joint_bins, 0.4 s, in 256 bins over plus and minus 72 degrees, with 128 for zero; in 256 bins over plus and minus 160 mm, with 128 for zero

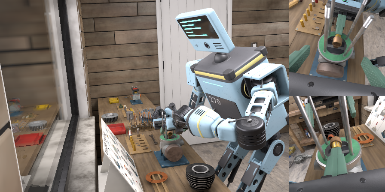R joints 21 23 -5 121 93 -70 117, 383 -103 142, 17 97 -19, 99 -17 0, 0. L joints 95 41 -81 118 100 -47 144, 399 0 188, -13 -78 -62, -99 17 -1, 110. Torso joints 405. Base. Camera 960 1148 672, -33 -92 -23, -93 35 -6

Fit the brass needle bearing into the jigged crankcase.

129 127 125 128 125 129 129 1 128 128 128 128 128 128 128 254 128 128 128 128
